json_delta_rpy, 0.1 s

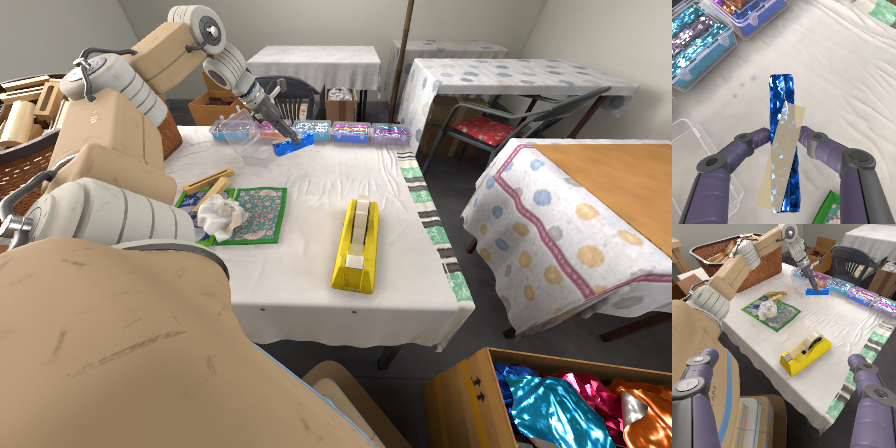R 282 16 386, -3 86 -51, 100 -2 -8, 126, tips 0 -74 146, 0 74 147. L 451 621 101, 53 -11 -84, -9 -99 7, 23, tips 0 19 146, 0 -20 147. Camera 103 60 419, 47 50 -73, 73 -69 0

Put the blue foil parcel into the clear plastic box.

{"left": {"position": {"x": -3.6, "y": 13.0, "z": 0.7}, "rotation": {"roll": -0.4, "pitch": 0.2, "yaw": 4.2}, "grip": 0.07}}
